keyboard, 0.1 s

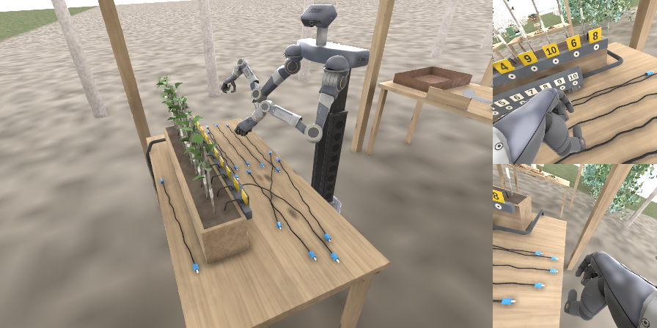R -159 632 1951, 1 95 -30, -100 -1 -5, 16, tips 17 25 107, 17 69 108, 6 43 74, -10 40 66, -21 39 60. L -53 722 1449, -16 92 35, 92 0 40, 16, tips 17 -25 107, 17 -69 108, 6 -43 74, -10 -40 66, -22 -39 60. Base. Camera 854, -3 55 84, 100 5 0

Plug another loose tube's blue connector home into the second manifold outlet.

B 1 2 0.0
